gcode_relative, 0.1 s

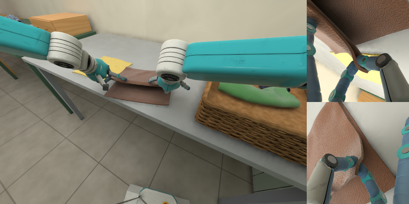R 527 39 66, 64 7 -76, -77 3 -64, 0, tips 0 -8 120, 83 0 119, 0 2 117, -75 0 122. L 528 306 65, 65 1 -76, -76 1 -65, 0, tips 0 6 120, 76 0 122, 0 -5 120, -84 0 118. Base. Head 13 46. Camera 155 18 341, 68 15 -72, 22 -98 0

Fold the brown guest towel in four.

T1 G91 G1 X-4.6 Y0.6 Z-3.5 A-0.4 B-0.1 C-0.1 S0.0
T2 G91 G1 X-4.2 Y0.3 Z-3.7
